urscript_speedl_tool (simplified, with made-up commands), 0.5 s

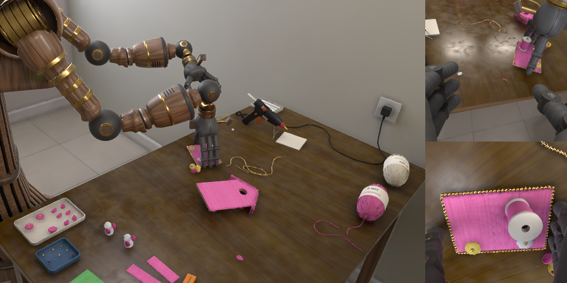R 39 793 1205, 0 100 1, 36 1 -93, 126, tips 0 -76 145, 23 74 147, 0 74 147, -23 74 147. L 33 687 1447, 43 47 -77, -84 -9 -53, 90, tips 0 54 145, 23 -53 147, 0 -53 147, -23 -53 147. Camera 814, 5 53 85, 100 -9 0

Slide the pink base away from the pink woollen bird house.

right: speedl(in_tool([-0.006, -0.058, -0.001, 0.00, -0.01, 0.10]), a=5)
right: rq_move(0)
right: set_thumb([0.000, 0.000, 0.000])
right: set_index([0.000, 0.000, 0.000])
right: set_middle([0.000, 0.000, 0.000])
right: set_ring([0.000, 0.000, 0.000])
left: speedl(in_tool([0.000, 0.000, 0.000, 0.00, 0.00, 0.00]), a=5)
left: rq_move(72)
left: set_thumb([0.000, 0.000, 0.000])
left: set_index([0.000, 0.000, 0.000])
left: set_middle([0.000, 0.000, 0.000])
left: set_ring([0.000, 0.000, 0.000])
